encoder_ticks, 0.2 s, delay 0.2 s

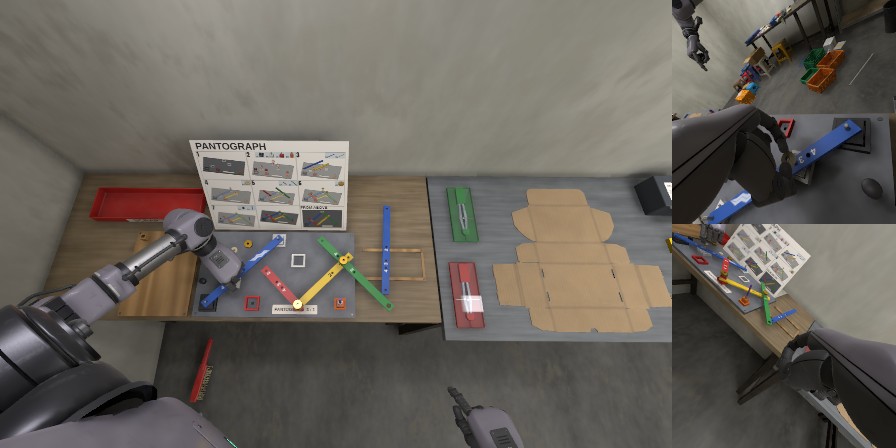R joints -38 27 131 41 -57 -34, 251 -270 166, 0 0 -100, 70 71 0, 0, tips 33 78 95, 26 110 121, 5 40 64, -11 37 59, -27 36 54. L joints -23 37 92 74 -79 -110, 195 393 43, 0 0 -100, 18 98 0, 5, tips 16 -30 108, 22 -58 110, 5 -43 67, -12 -41 59, -27 -38 54. Torso joints 623. Base. Head 35 68. Camera 207 33 939, 31 22 -93, 57 -82 0
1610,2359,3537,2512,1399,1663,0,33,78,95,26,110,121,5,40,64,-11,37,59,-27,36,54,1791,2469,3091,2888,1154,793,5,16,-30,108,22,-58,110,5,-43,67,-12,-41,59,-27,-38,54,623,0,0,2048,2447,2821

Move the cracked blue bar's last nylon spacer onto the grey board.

1610,2360,3538,2511,1399,1664,0,33,78,94,26,110,121,5,40,65,-11,37,59,-27,36,54,1826,2532,3040,2959,1136,764,0,16,-35,106,22,-54,108,5,-44,66,-11,-41,59,-27,-39,53,623,0,0,2048,2446,2821
